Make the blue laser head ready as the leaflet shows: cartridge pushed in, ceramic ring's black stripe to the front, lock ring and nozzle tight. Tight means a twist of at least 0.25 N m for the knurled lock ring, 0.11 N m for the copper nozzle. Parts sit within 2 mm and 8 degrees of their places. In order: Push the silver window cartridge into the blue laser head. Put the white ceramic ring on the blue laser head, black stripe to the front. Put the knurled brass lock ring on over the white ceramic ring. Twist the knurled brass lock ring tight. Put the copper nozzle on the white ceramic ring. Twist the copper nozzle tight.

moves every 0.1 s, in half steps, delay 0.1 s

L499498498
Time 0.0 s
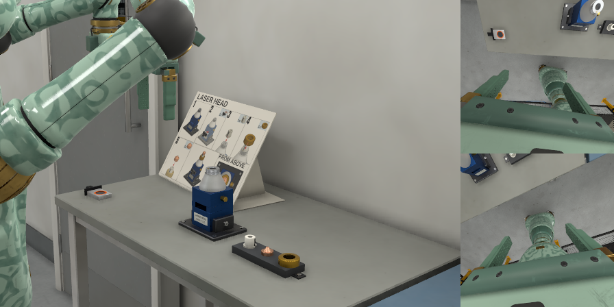C515 R464564571499600500550500414110e475518500 L423565662500600501551500414110e355535660

R499500498 B501501501
B504503503
B508505506
B512508509
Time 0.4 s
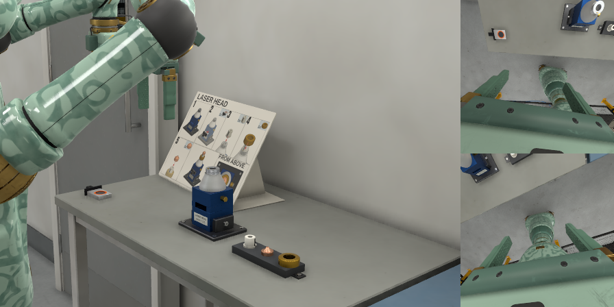C515 R465564573500600500551500414110e476518503 L423565664500600501552500414110e354535662

B516510512
B519512514
B521514515
B523515517
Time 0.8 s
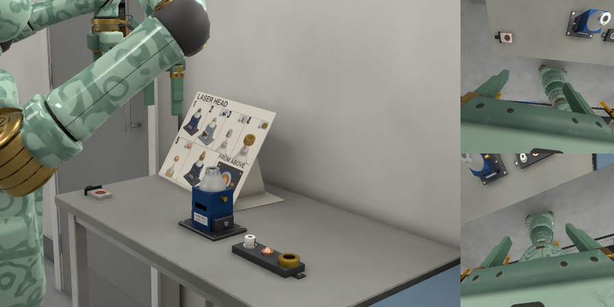C515 R467564586499600500555500416110e482518516 L421565675500600501555500417110e353535669

B524516518
B524516518
B524516518
B523515517
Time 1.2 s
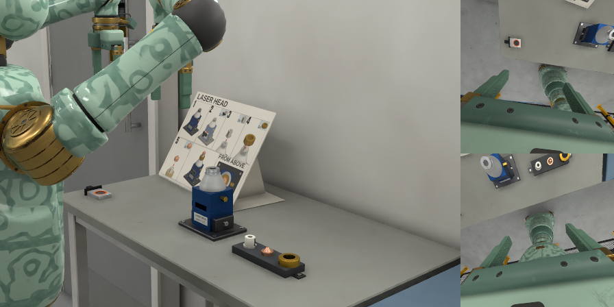C515 R469564603499600500559500419110e487518534 L418565690500600501560500420110e350535680

R499498498 B521514515
B519512514
B516510512
B512507508
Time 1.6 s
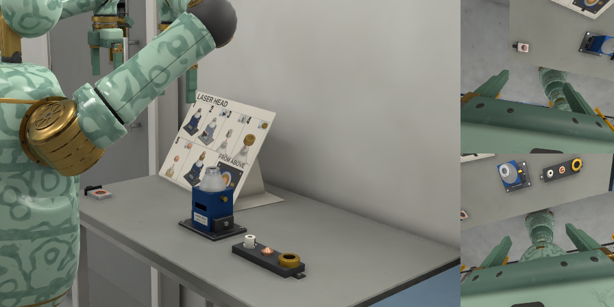C515 R470564616499600500563500422110e491518548 L416565701500600500563500422110e348535688

B507505505
L500498496 B503503503
hold
hold
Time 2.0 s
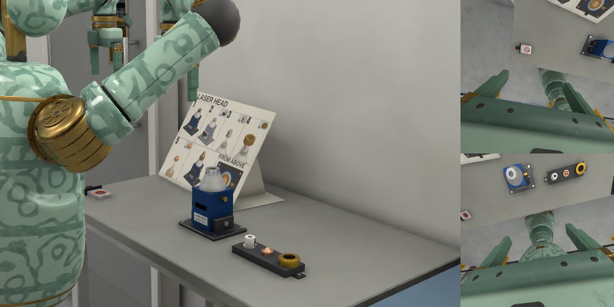C515 R470564619500600500564500423110e492518551 L415565703500600501564500423110e348535690

hold
hold
hold
R511512492500500500460 L494518506501510497460
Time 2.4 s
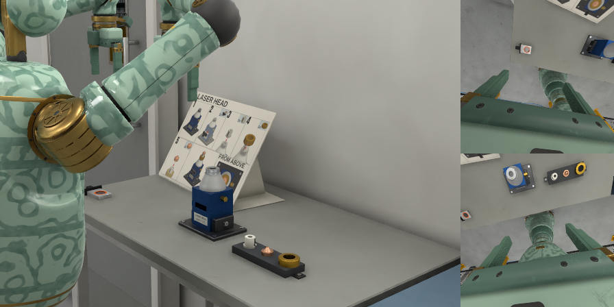C515 R470564619499600500563500423110e492518551 L415565703500600501564500423110e348535690

R530526484500500500460 L489540513504524495460
R545542478500500500460 L485562522505536493460
R555554475500500500475 L479578529506544490473
R563562473 L475588534505550488500
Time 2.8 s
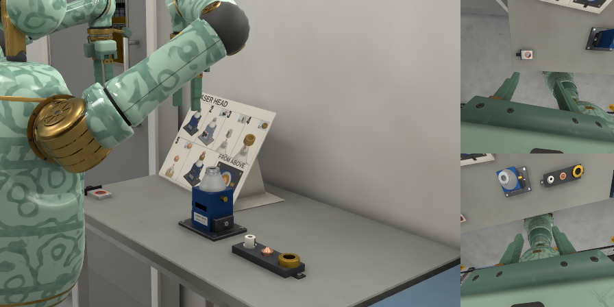C515 R479573615499600500563500423045e498523545 L412578708506600503542500409070e341547692

R565566474 L473590535504554486500
R569570476 L472592536503556485500
R568572479 L472592536501554486500
R566574480 L472594533501554486500
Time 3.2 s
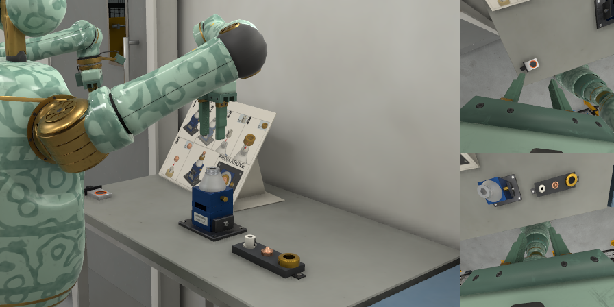C515 R494589609499600500564500423045e505532538 L406599716517599500502500400044e330560691

R566574483 L474592532499554485500
R563576486 L473592530497554486500
R562578489 L472594529497554486500
R560580493 L477592524495552487500
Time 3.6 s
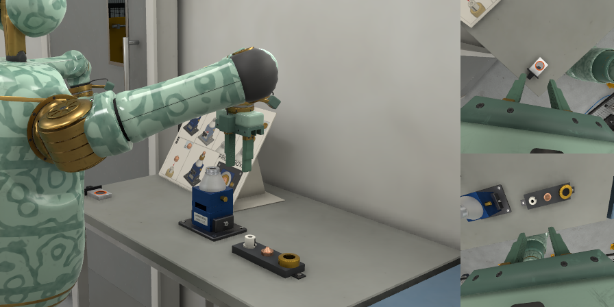C515 R509606606499600500563500423045e509542535 L400620723525596489461499408044e325566689

R558582494 L481588519495548487500
R551582498 L487578514494542489500
R543578500 L489566508496536493500
R531568503 L495550503497528495500
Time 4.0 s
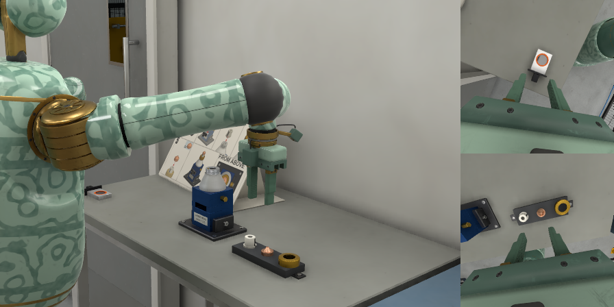C515 R520624605499600499563500423045e512552536 L397638726526594476433500426044e330571691

R520558507 L497536499497520495500
R509546509 L497518499499510498500
R501532506502500499500
R497516504 L499500498500500500500
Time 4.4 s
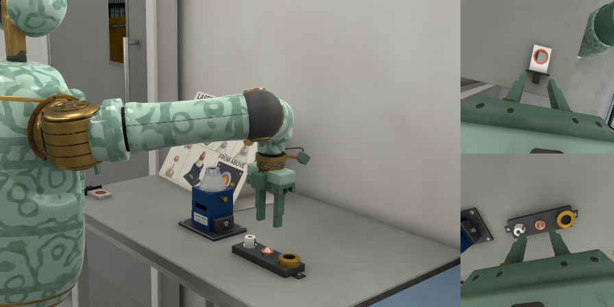C515 R523635607500600499563500423045e512558539 L396643726525593472426500432044e333573691

Le500492500
hold
hold
L500498500
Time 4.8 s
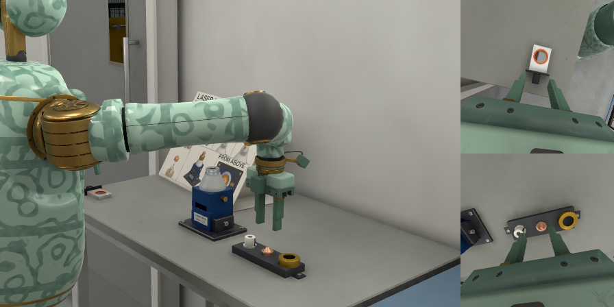C515 R523636607500600500563500423045e512559539 L397643726525593472426500432044e333572692

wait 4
L501516497
L502532495
L500540496
L499540498
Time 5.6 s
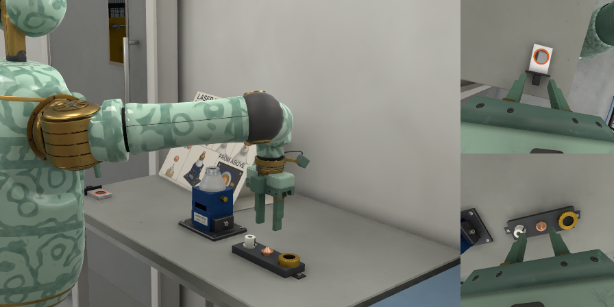C515 R523636607500600500563500423045e512559539 L397648726525593472427500432044e334575692

L499532498
L497522499
R499498498 L499512498
hold
